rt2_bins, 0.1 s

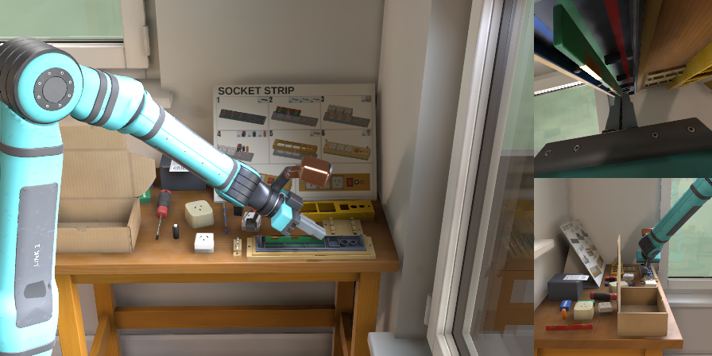R 724 -193 47, 54 -62 -57, 76 65 0, 2. Base. Camera -410 -989 918, 68 57 -47, 64 -77 0

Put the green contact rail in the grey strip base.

0 128 128 126 128 128 128 255 128 128 128
